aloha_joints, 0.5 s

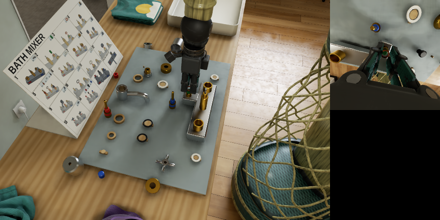R joints 127 -3 6 124 -46 -4 84, 569 -161 96, 1 0 -100, -52 -85 0, 19. Torso joints 814. Camera 845 462 797, -18 -60 -78, -96 29 0
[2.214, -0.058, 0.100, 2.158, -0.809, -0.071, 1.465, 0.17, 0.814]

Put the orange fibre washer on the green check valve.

[2.201, -0.069, 0.093, 2.154, -0.806, -0.057, 1.466, 0.00, 0.814]
